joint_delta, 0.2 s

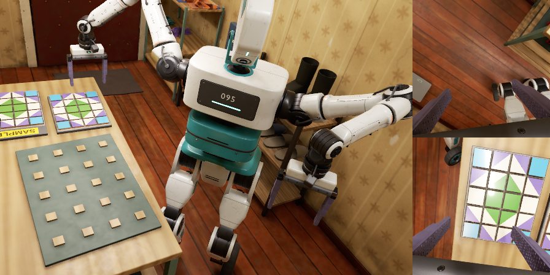R joints 33 147 -105 98 -34 47 -124, -56 -655 123, 0 0 -100, 71 -70 0, 128. L joints -23 127 29 118 -59 76 -139, 374 303 216, 0 0 -100, 0 -100 0, 128. Torso joints 322. Base. Camera 1161 149 971, -79 -15 -60, -31 94 17

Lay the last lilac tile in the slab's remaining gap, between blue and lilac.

R325501479543751448317500 L499500500500500499500500 B500500500
